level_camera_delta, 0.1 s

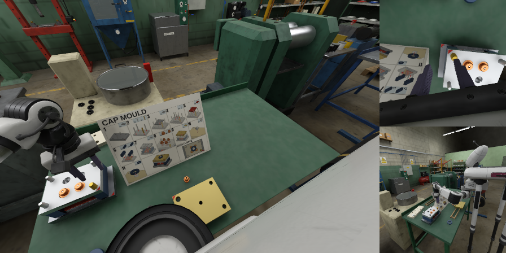R -313 411 190, 4 99 -11, -71 -5 -70, 42. Base. Head -26 47. Camera 604, 0 73 68, 100 0 0

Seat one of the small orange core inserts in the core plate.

R556498516495513497500 B500500500
